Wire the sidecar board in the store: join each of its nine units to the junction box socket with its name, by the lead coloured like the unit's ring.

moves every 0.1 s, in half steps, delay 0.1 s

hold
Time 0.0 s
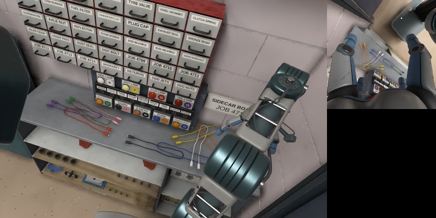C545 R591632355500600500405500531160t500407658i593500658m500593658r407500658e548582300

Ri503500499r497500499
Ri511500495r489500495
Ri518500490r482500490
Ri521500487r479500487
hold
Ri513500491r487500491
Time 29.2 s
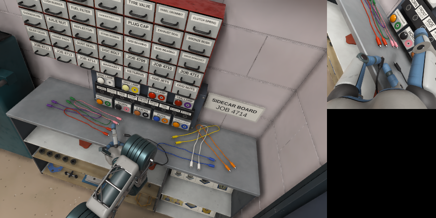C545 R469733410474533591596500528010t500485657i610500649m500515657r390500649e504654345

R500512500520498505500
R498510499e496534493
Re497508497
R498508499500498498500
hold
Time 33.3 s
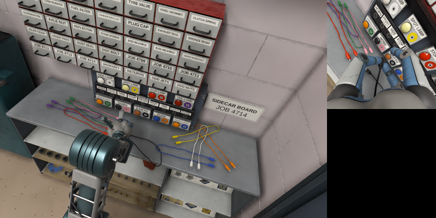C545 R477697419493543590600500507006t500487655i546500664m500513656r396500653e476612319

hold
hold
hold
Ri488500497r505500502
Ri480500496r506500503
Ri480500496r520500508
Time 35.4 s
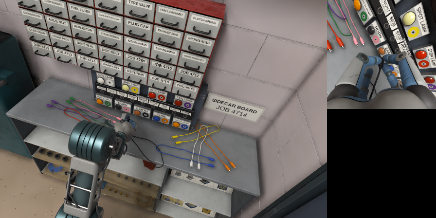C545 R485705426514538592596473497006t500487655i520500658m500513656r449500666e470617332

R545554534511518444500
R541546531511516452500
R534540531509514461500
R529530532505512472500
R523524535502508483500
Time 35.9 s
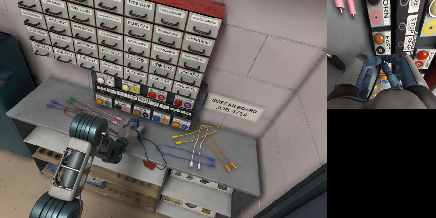C545 R497718435539516591573434480006t500487655i520500658m500513656r449500666e459640357

R518518541
R515514544501502498500
R509510537
R509506527
R505502513
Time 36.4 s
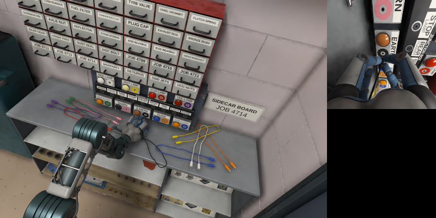C545 R502722446544512589567429477006t500487655i520500658m500513656r449500666e458651362

R501502504
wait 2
Rr498500498
Rr521500497
hold
Rr520500497
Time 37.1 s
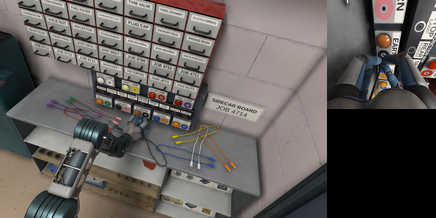C545 R502723447543512589567429477006t500487655i520500658m500513656r457500665e459651362

Rr514500496
Rr509500496
Rr508500496
hold
hold
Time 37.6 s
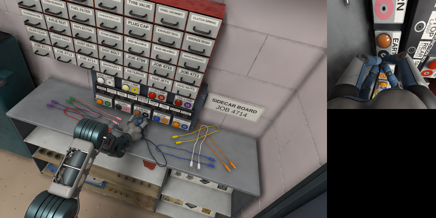C545 R502723447543512589567429477006t500487655i520500658m500513656r475500660e459651362

R501498506
R503498512
R505498513
R505500513
R503500512
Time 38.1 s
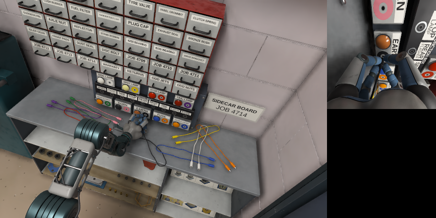C545 R503722449544512589567429477006t500487655i520500658m500513656r478500659e459652362

R500500510
hold
hold
R503498512
R504498517
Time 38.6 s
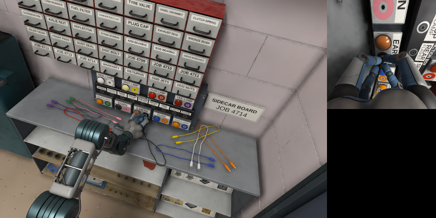C545 R503723450544512589567429477006t500487655i520500658m500513656r478500659e459653363

R505498519
R505500519
hold
hold
R503498520
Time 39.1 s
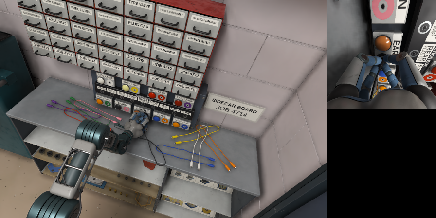C545 R504723451544512589567429477006t500487655i520500658m500512655r478500659e460653363

R504498524
hold
R505498521500500502500r502500499
hold
hold
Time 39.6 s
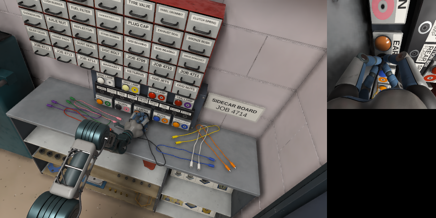C545 R504723452544513589567430477006t500487655i520500658m500512655r479500658e460653363

R504496526
R505496530
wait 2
R508500523i501500500
Rm500474482
R507500521i502500500
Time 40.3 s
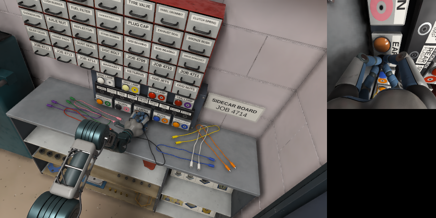C545 R504722453544513589567430477006t500488655i519500657m500513655r480500658e460653363

R506500515
R504498507i503500501
R504498501
R501498496i500500501
R501498494i499500500
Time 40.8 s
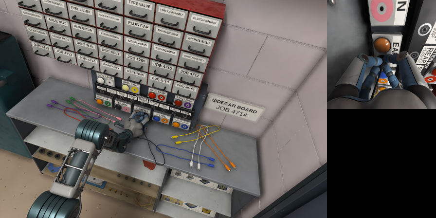C545 R503722453544513589567430477007t500490654i521500658m500516656r480500658e459653363

hold
hold
Rt500507494m500490494
Rt500489497m500508499
hold
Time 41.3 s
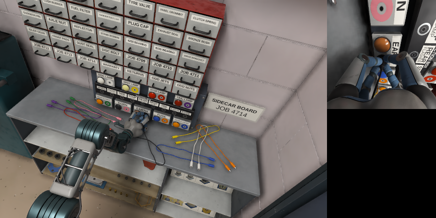C545 R503722452544512589567430477010t500488653i520500658m500517656r480500658e459653363

Rt500489497m500508499
Rt500488502m500510501
Rt500493505m500505502
Rt500497506m500502502
hold
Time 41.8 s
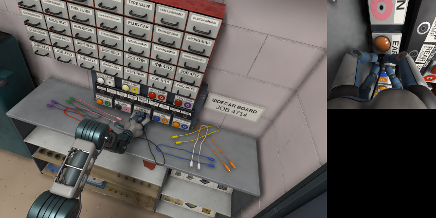C545 R503722452544512589567430477036t500473654i520500658m500528656r480500658e459652363

Rt500501502
hold
Rm500499500
hold
R501500498
R496498484
R492494469
R485490446
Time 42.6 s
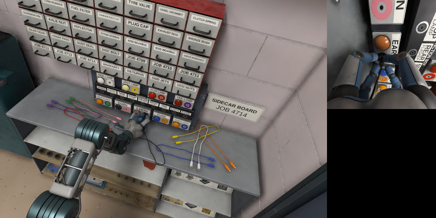C545 R503722450544512589567430477033t500474657i520500658m500526657r480500658e459652362

R480488429498500499500
R479478425491498498500
R483466432481494497500
R489450449464490495500
R493438463449486494500
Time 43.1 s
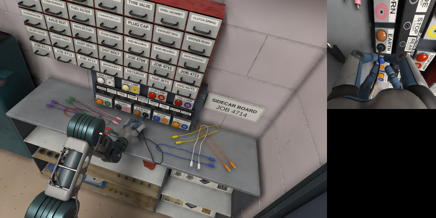C545 R498716432541521589566426487033t500474657i520500657m500526657r480500658e457639356

R492430467439482494500
R488426468433478494500
R485430473431476494500
R486442477431474496500
R492468485432470500500
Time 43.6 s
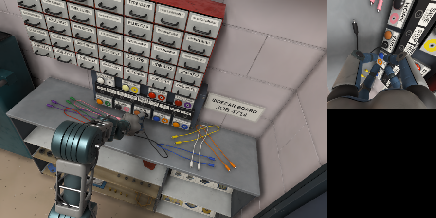C545 R496700424530565570559430539033t500474657i520500657m500526657r480500658e463612326

R496494493435466504500
R502526501438464507500
R504548507441462510500
R505558511445464511500
R505558511453466510500
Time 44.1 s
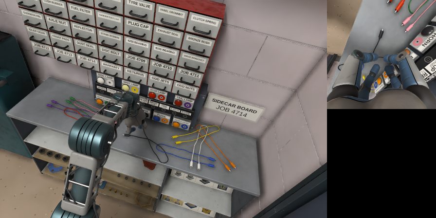C545 R495705422510595529540469586033t500474657i520500657m500526657r480500658e469618334

R502550510463472509500
R504538507471480507500
R503524505479486505500
R499516504486490503500
R499508502
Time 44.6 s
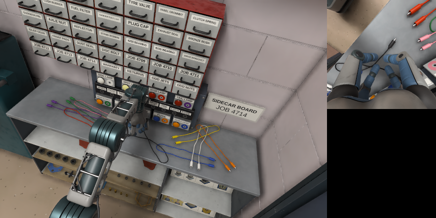C545 R495715423500600501522499598033t500474657i520500657m500526657r480500658e475638353

hold
hold
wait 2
R500508502500498500500t500505500i558500505m500496500r442500505
R499518504500494500500i604500481r396500480
R498526507500492500500t500505500m500496500
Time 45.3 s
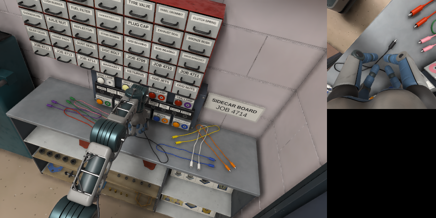C545 R495717423500600500520500598029t500476657i543500664m500525657r456500664e475642355

R495528505500490500500t500501500m500499500
R495528505500490500500t500506497i519500486m500491496r481500487
R495528505500492500500t500501500i507500494m500498500r493500494
R497526505500494500500t500506498i500500499m500492497r500500499
R497522503500494500500t500509495i494500505m500486493r504500503
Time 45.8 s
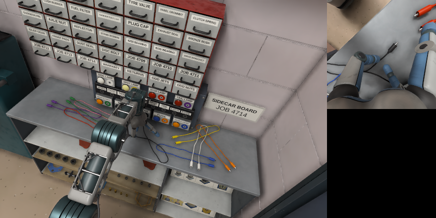C545 R494724425500600500512500599017t500482656i622500640m500518655r377500639e475645356

R499520502500494500500t500498501i501500499m500503502r499500499
R500518502m500506504
R502518500500496500500m500509505
R501518498
R500516500500496500500
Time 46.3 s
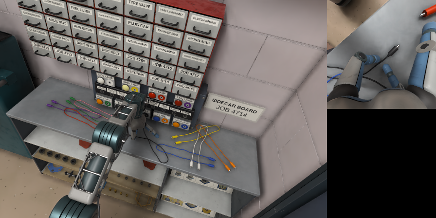C545 R494730425500600500507500600020t500480657i623500639m500519657r376500638e476648358

R500512500
R500510500
hold
Rm500501501
hold
Rt500504501m500496501
hold
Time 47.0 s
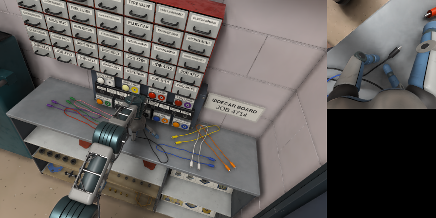C545 R494731425500600500506500600020t500480657i624500638m500519657r376500638e476649358

Rt500505500m500495500
R500510500t500505500m500495500
Rt500505500m500495500
Rt500505500m500495500
Rt500505500m500495500
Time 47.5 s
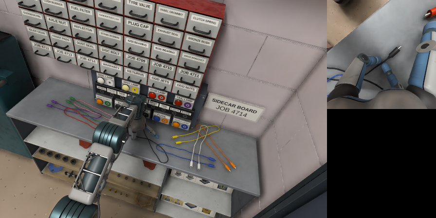C545 R494731425500600500506500600005t500488657i624500638m500512657r376500638e476649358

Rt500505500m500495500
Rt500504500m500496500
Rt500505500m500495500
Rt500506500m500494500
Rt500506499m500493499
